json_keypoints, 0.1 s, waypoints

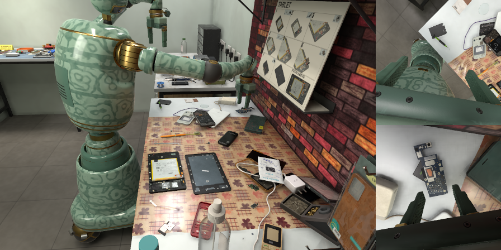R 630 -415 53, -1 -1 -100, -27 -96 1, 53. L 346 -48 345, 0 0 -100, 0 -100 0, 110. Base. Camera -354 -1088 553, 58 66 -48, 76 -66 1
{"right": {"points": [631.5, -413.9, 173.0, 639.9, -380.4, 52.5, 620.4, -450.3, 53.5]}, "left": {"points": [346.3, -48.1, 465.0, 346.0, -112.9, 344.9, 345.9, 17.1, 345.1]}, "base": [0.0, 0.0, 0.000]}

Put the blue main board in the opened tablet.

{"right": {"points": [632.3, -410.8, 135.3, 641.2, -376.9, 14.9, 621.7, -446.8, 15.7]}, "left": {"points": [346.0, -47.9, 464.1, 345.9, -112.9, 344.1, 345.9, 17.1, 344.1]}, "base": [0.0, 0.0, 0.001]}
